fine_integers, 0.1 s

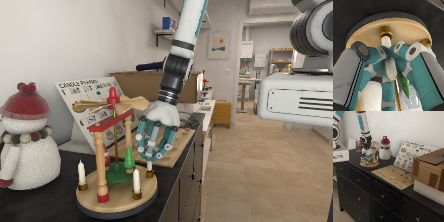R 424 211 1049, 15 34 -93, 17 92 36, 9, tips 0 -12 146, 12 -4 146, 8 11 146, -8 10 147, -11 -4 146. Base. Camera 113 638 1291, 50 -84 -22, -86 -52 0
42416,21098,104937,2943,29610,5423,934,0,-1211,14586,1230,-397,14648,807,1073,14617,-767,986,14669,-1067,-355,14611,0,0,0

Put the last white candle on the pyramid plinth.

42404,21174,104506,2935,29596,5425,0,0,280,13689,-662,80,13449,-290,-234,13617,518,-606,13454,336,140,13709,6,-2,1
